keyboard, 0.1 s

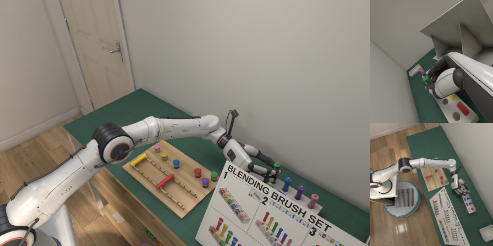R 297 744 656, 92 39 -9, -11 1 -99, 12, tips 21 50 176, 33 83 177, 8 83 177, -14 60 80, -31 59 72. Camera 856, -3 62 79, 100 4 0

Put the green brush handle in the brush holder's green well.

> f2 x12
